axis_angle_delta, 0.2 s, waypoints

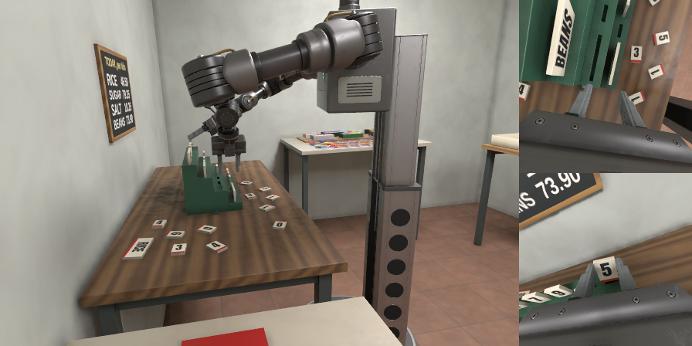R 671 -252 231, 85 26 -46, 22 -97 -13, 35. L 450 52 157, 10 -34 -94, -96 -26 0, 47. Base. Camera 239 1108 419, 10 -96 -25, -100 -9 -4

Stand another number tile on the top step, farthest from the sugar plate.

right position: 0.0 0.0 -0.2; gripper: 2.7
left position: 0.0 0.0 0.0
base: 0.0 0.0 0.0
